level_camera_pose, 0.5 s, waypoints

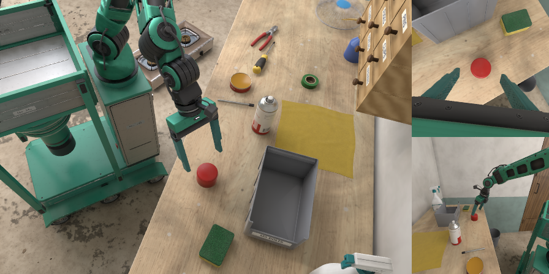R 21 785 442, 22 93 -30, -81 0 -59, 102. Camera 880, 3 84 54, 100 -4 0
R505696360522593470419500441102

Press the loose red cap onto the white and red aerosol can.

R509711355522593470419500441093
